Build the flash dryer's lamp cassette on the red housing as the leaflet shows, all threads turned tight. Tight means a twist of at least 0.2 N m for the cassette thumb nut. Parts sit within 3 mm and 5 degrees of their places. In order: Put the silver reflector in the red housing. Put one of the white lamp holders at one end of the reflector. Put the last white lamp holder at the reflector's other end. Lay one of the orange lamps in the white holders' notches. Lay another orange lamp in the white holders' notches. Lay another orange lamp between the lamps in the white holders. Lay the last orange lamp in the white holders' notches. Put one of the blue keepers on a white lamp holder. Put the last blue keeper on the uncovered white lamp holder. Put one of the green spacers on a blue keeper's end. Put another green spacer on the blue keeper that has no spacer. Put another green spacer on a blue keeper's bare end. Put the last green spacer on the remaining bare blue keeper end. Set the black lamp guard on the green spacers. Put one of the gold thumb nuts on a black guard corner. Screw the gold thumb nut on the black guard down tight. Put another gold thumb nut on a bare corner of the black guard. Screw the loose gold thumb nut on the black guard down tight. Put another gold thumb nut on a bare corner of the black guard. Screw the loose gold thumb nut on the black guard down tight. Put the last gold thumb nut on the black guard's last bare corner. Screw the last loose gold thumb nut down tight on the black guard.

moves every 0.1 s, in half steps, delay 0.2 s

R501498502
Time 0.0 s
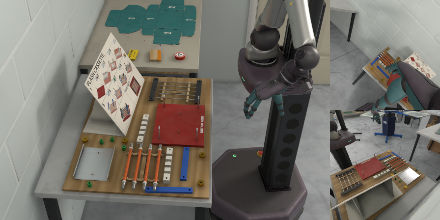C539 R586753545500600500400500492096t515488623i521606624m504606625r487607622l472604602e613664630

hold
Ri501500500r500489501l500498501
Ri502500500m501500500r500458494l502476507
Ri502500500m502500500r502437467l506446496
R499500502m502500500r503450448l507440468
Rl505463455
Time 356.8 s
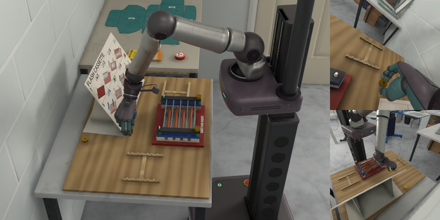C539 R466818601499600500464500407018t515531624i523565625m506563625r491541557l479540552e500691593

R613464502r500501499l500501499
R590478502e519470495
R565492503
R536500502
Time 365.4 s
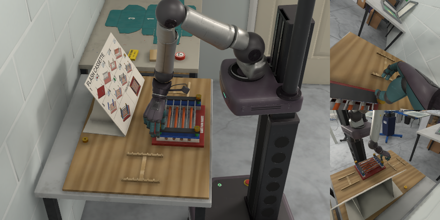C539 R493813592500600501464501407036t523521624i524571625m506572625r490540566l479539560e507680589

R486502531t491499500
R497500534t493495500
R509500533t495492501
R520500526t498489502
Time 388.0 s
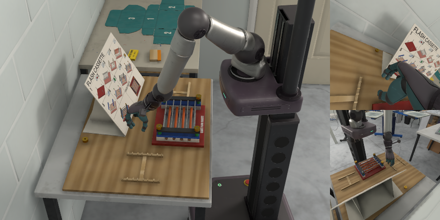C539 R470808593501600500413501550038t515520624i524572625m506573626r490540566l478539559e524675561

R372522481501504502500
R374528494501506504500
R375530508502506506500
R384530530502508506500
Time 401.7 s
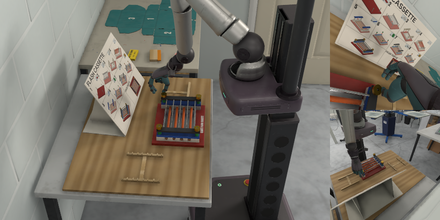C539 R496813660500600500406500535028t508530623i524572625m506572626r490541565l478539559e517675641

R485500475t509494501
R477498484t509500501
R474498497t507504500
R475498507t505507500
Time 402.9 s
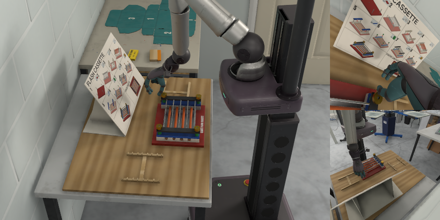C539 R492813660500600500406500535026t521531623i524572625m506572626r490541565l478539559e516675640

R528502482t494488502
R522502473t498486502
R510502470500500500500t502486502
R498502471t506489502
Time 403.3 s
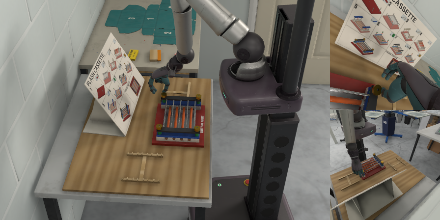C539 R496813660500600500406500535029t507528623i524572625m506572626r490541565l478539559e517675642

R487500475t509495501
R479500483t510500501
R475500492t509505500
R474500505t507508500
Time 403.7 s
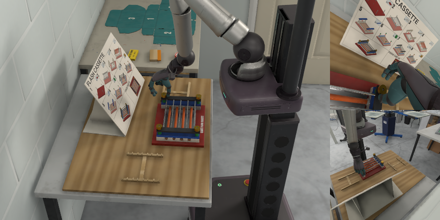C539 R496814655500600500406500535046t510512625i524572625m506572626r490541565l478539559e515675639

R478498517t504511499
R486498525t501513499
R496498530t498513499
R509498531t495511499
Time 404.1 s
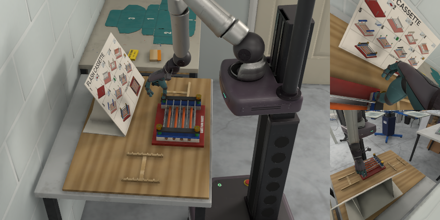C539 R491814655500600500406500535044t522514625i524572625m506572626r490541565l478539559e515675638

R520500528t493507499
R530502519t491501500
R533502507t489496500
R534502495t490492501
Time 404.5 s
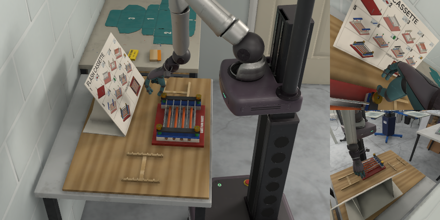C539 R492813660500600500406500535026t522531623i524572625m506572626r490541565l478539559e516675640

R531502483t493488502
R522502475t497485503
R512502470t501484503
R499502467t505486502
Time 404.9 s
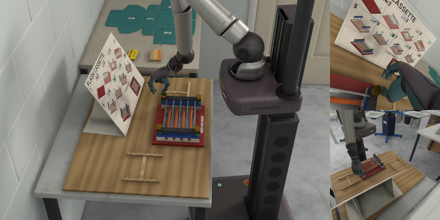C539 R496813660499600500406500535026t508531622i524572625m506572626r490541565l478539559e517675642

R486502473t509492501
R478500481t510497501
R473500493t510503501
R474498505t508507500
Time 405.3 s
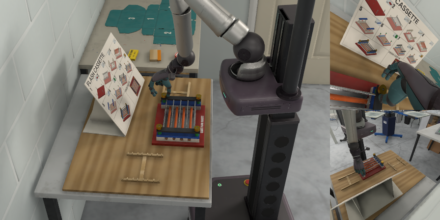C539 R496814655500600500406500535046t509512624i524572625m506572626r490541565l478539559e516675639

R478498512t505511500
Rt501511499
Rt497511499
Rt495509499
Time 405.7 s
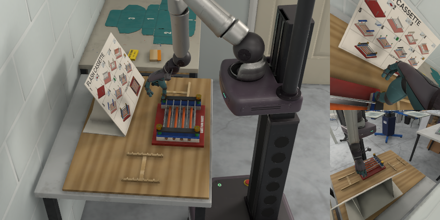C539 R491814655500600500406500535043t521515625i524572625m506572626r490541565l478539559e515675638

Rt494507499
Rt493505499
R504500505t493503500
R503500512t493501500
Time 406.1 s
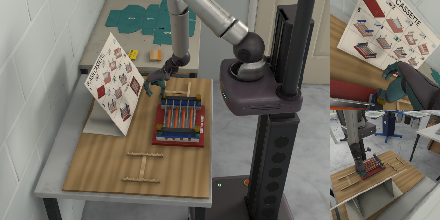C539 R491814656500600500406500535033t520525624i524572625m506572626r490541565l478539559e515675638

R503500520t493499500
R503500520t493497500
R506500515t493495500
Rt494493500
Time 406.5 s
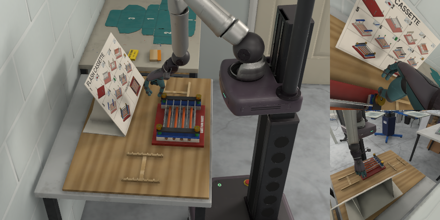C539 R490814657500600500406500535029t516528624i524572625m506572626r490541565l478539559e515675639

Rt496492501
Rt497491501
Rt498490501
Rt499490501
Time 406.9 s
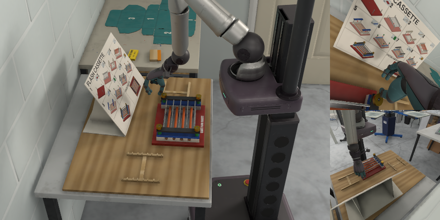C539 R490814659500600500406500535030t512527623i524572625m506572626r490541565l478539559e516675640

R512502505t499489501
R515502508t500488501
R517502510t500487501
R519502509t500487501
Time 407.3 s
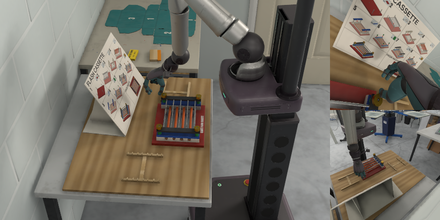C539 R490813659499600500406499535031t513526624i524572625m506572626r490541565l478539559e516675640

R521502507t500486501
R523502502t500486501
R524502497t501486501
R524502496t502487501
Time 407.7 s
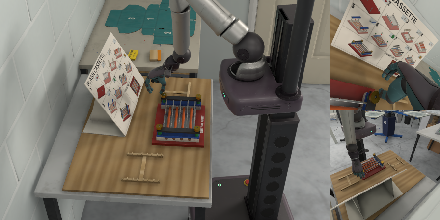C539 R492813661499600500406499535033t513524624i524572625m506572626r490541565l478539559e517675642

R521502492t504490501
R518502491
R516500489t505499500
R513500488t504503500
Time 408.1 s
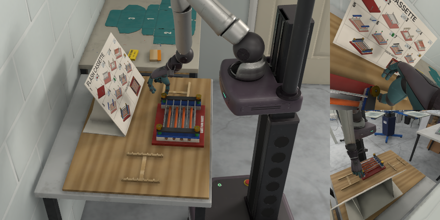C539 R495814661500600500406500535046t512512625i524572625m506572626r490541565l478539559e518675643

R513500488t503506500
R509500487t502507500
R506498486t502507500
R502498485t502507500
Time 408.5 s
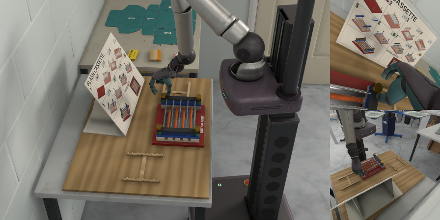C539 R497814659500600500406500535044t516514625i524572625m506572626r490541565l478539559e517676643

R502498483t502508500
R498498484t502508499
R494498487t502508499
R490498488t502508499
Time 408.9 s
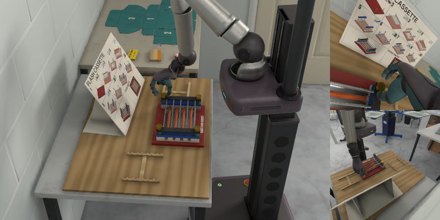C539 R498814657500600500406500535040t515518625i524572625m506572626r490541565l478539559e516676641

R489498489t502508499
R487498489
R484498494t501509498
R483498498t500509498
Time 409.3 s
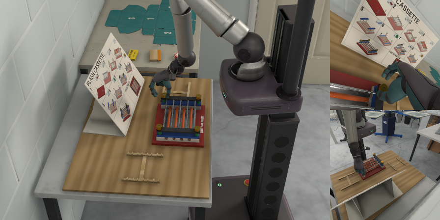C539 R497814655500600500406500535038t516519625i524572625m506572626r490541565l478539559e515676640

R482498501
R482498503
R485498506t498508499
R489498511t497506499
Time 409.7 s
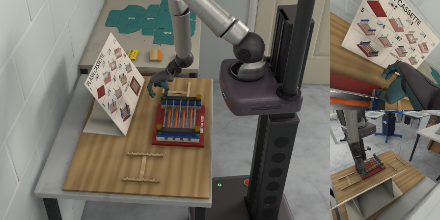C539 R494814654500600500406500535036t518522624i524572625m506572626r490541565l478539559e515676638

R491498513t496502500
R491498513t496499500
R494498514t495498500
R497500518t494497500
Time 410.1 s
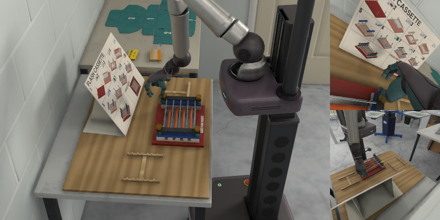C539 R491814655500600500406500535030t518528623i524572625m506572626r490541565l478539559e515675638

R501500518t494496501
R503500518t495494501
R506500515t496493501
R510500514t495492501
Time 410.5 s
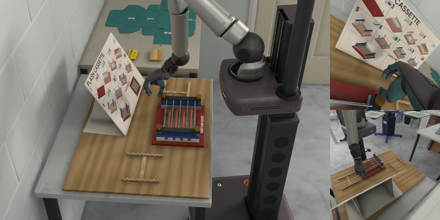C539 R490814657500600500406500535030t516528624i524572625m506572626r490541565l478539559e515675639

R514502515t495492501
R516502514t495491501
R518502514t494490501
R502498499500500500500t493488501
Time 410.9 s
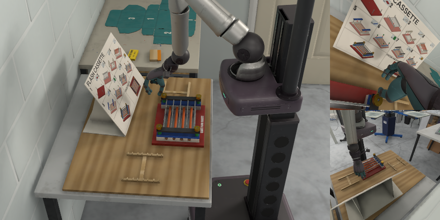C539 R490813659499600500406500535030t517527624i524572625m506572626r490541565l478539559e516675641

Rt492486501
Rt496487500
Rt499489500
Rt501490500
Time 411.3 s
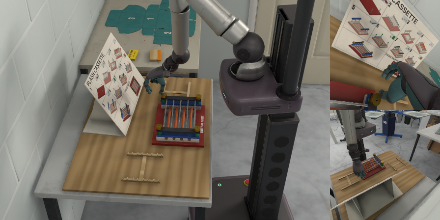C539 R490813660499600500407499536035t510523624i524572625m506572626r490541565l478539559e517675641

Rt503491501
Rt504491501
R504502507t505491501
R505502517t506491501
R514502521t506492501
R530502519t504494501
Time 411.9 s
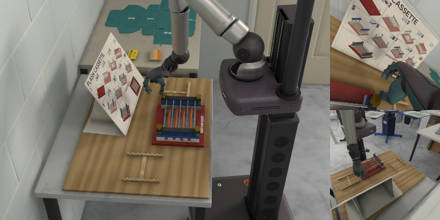C539 R490813660499600500406499535037t511521624i524572625m506572626r490541565l478539559e517675641

R541502507
R546502495t501496501
R540500481t501500500
R535500469t500504500
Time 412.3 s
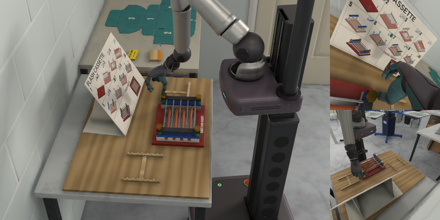C539 R493814663500600500406500535042t516516625i524572625m506572626r490541565l478539559e519675645

R522500461t498506499
R513500457t498506499
R507500467
R503500481
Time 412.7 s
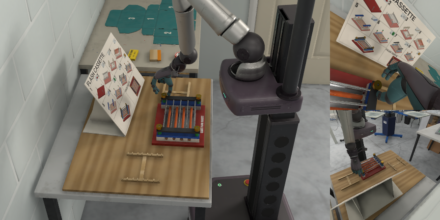C539 R499814659499600500406500535040t516518625i524572625m506572626r490541565l478539559e518676644

hold
hold
hold
hold
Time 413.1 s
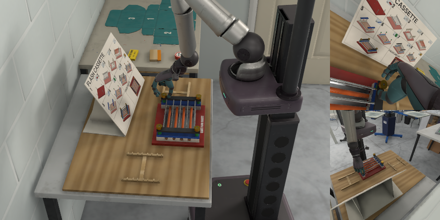C539 R499814655500600500406500535036t515521624i524572625m506572626r490541565l478539559e516676642

hold
R501500498
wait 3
R504496501
R507494502
R507494502
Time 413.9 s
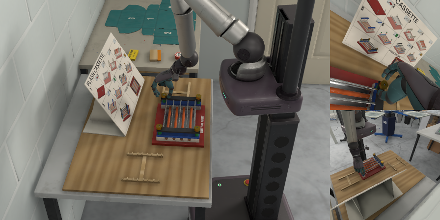C539 R499814655500600500406500535036t515521624i524572625m506572626r490541565l478539559e516676641

hold
hold
hold
Rt500504500i500495500m500494500
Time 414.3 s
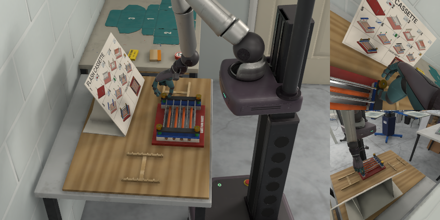C539 R500813655500600500406500535036t515521624i524572625m506572626r490541565l478539559e517675642

hold
Rt500504500i500495500m500494500
Rt500504500i500494500m500494500
Rt500504500i500495500m500494500
Rt500504500i500494500m500494500
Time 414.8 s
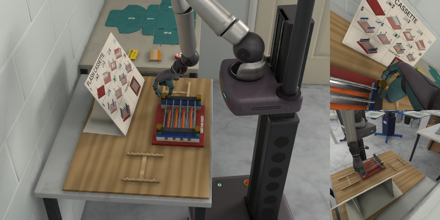C539 R500813655500600500406500535026t515525624i524567626m506566626r490541565l478539559e517675642

Rt500499500i500494500m500499499
Rt500506499i499497499m500496498
Rt501519494i498492496m500490495r500500498l501500498
Rt503530489i497487494m499485493r500500497
Rt502524492i498488496m499487495l501500497
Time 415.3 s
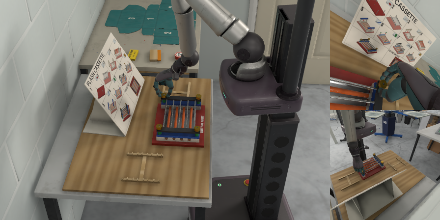C539 R500813655499600500406500535021t515527624i524562626m506563626r490541565l478539559e517675642

Rt503521493i498489496m499488495r500500497
R502498501500508500500t504524491i498487495m500487494r500500497l500500498
R504498501500522500500t504527490i497486495m500485493l500500498
R504498499500534500500t504530487i497485494m499484492r500500497l500501498
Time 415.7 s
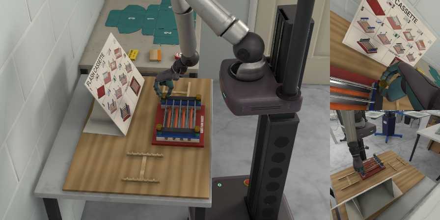C539 R500814655500600500406500535017t514530624i524562625m506562625r490541562l479540556e517675642

R504498499500542500500l500501498
R502498499500544500500t506529488r500501497l500501498
R502498501500546500500l500501498
R502498501500546500500
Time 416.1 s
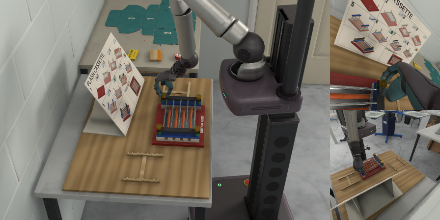C539 R500814655499600500413500549017t513530624i524562625m505562625r490541559l479540554e515676638

R502498501500546500500t507529488r499501499l500501499
R502498501500540500500
R502498501500530500500
R504498501500522500500
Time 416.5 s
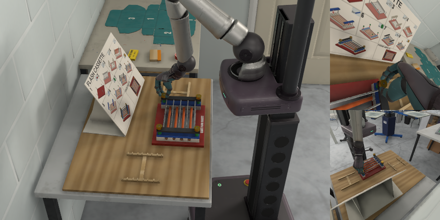C539 R500814655499600499429500570017t513530624i524561625m504562625r490542557l478542552e512676630

R506498500500518500500
R507498502499516498500
R507498502499516498500
R507498502499516498500
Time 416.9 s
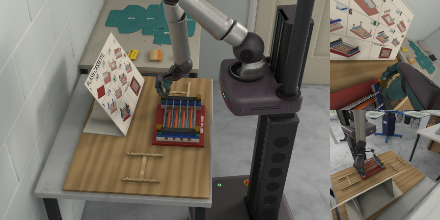C539 R499814655499600500440500580015t516531623i524560624m504562625r490542556l478542551e510676625

R507498502500516500500
R507498502500516500500t503528488m501482491r500501499
R507498502500516500500
R507498502500516500500
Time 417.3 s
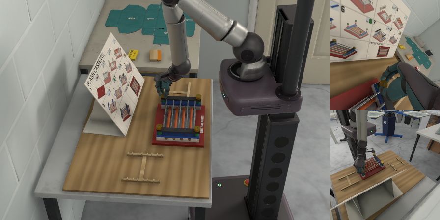C539 R499814655499600499447500585015t515531623i524560624m504563626r490542556l478542551e509675622

R507498502499516498500
R507498502499522498500
R507498502499530498500
R507498502500534500500
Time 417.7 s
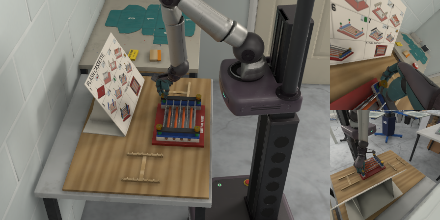C539 R499814655499600499455500589016t514531623i524559624m507563626r490543556l478542551e509676619

R507498502500530500500t507528489i498488496m498480491
R507498502500522500500
R509498502499518498500
R509500502499516498500
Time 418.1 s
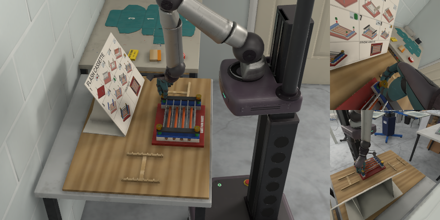C539 R499814655499600500470500595015t512531623i524558624m508564626r490543556l478542551e507676612

R507500502499516498500t509528488i497490496m496479490
R509498502499516498500
R509498502499516498500t510529488m498479490
R507498502500516500500i496488495m502483492
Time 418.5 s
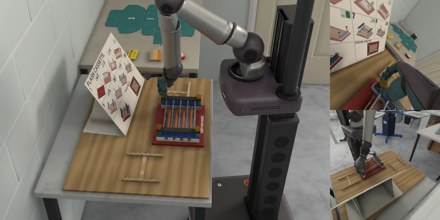C539 R499813655499600500479500598015t512531623i525558624m507564626r490543556l478542551e507677607

R507498502500516500500
R504498501500516500500
R504498501499516498500
R504498501500516500500
